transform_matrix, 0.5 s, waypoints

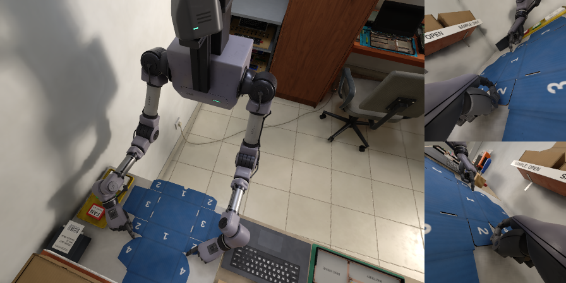R 605 -191 813, 17 19 -97, 65 71 26, 0, tips 32 78 94, 26 110 121, 5 40 64, -11 37 59, -27 36 55. L 592 170 810, 17 -20 -96, -63 73 -26, 0, tips 33 -78 94, 27 -112 121, 5 -40 64, -11 -37 59, -27 -36 55. Base. Camera 712 243 1921, -52 -17 -84, -33 95 1
right matrix: -0.737 0.653 0.175 0.605 0.676 0.711 0.191 -0.191 0.001 0.259 -0.966 0.813; gripper: 0.000; thumb: 0.032 0.078 0.094; index: 0.026 0.110 0.121; middle: 0.005 0.040 0.064; ring: -0.011 0.037 0.059; little: -0.027 0.036 0.055
left matrix: -0.758 -0.629 0.173 0.592 -0.652 0.732 -0.199 0.170 -0.001 -0.264 -0.965 0.810; gripper: 0.000; thumb: 0.033 -0.078 0.094; index: 0.027 -0.112 0.121; middle: 0.005 -0.040 0.064; ring: -0.011 -0.037 0.059; little: -0.027 -0.036 0.055
base: 0.000 0.000 0.000

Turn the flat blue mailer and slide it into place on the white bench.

right matrix: -0.737 0.653 0.174 0.605 0.676 0.712 0.189 -0.191 0.000 0.257 -0.966 0.809; gripper: 0.001; thumb: 0.033 0.078 0.095; ring: -0.012 0.037 0.059
left matrix: -0.768 -0.619 0.163 0.590 -0.640 0.743 -0.196 0.169 0.000 -0.254 -0.967 0.808; thumb: 0.033 -0.079 0.095; index: 0.027 -0.108 0.122; middle: 0.005 -0.041 0.064; ring: -0.011 -0.038 0.058
